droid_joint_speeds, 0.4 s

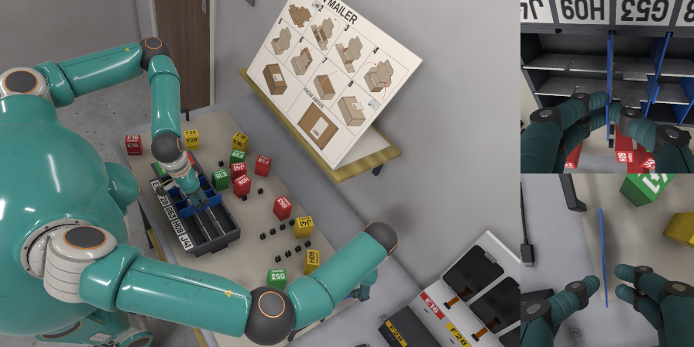R joints 76 64 -64 59 89 -84 -71, 572 -431 93, 1 0 -100, 14 99 0, 15, tips 0 -16 145, 12 16 147, -12 15 147. L joints 99 33 -86 124 -114 81 -157, 349 -23 105, 30 -9 -95, 4 100 -8, 0, tips 0 8 144, 12 -7 146, -12 -6 146. Torso joints 472. Base. Camera 92 -623 990, 40 52 -76, 85 -51 10

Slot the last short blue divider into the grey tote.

[0.00, 0.00, 0.00, 0.00, 0.00, 0.00, 0.00, 0.88, 0.000, 0.000, 0.000, 0.000, 0.000, 0.000, 0.000, 0.000, 0.000, -0.02, 0.02, 0.01, -0.03, 0.04, -0.04, -0.05, 1.00, 0.000, 0.000, 0.000, 0.000, 0.000, 0.000, 0.000, 0.000, 0.000, 0.000, 0.000, 0.000, 0.000]
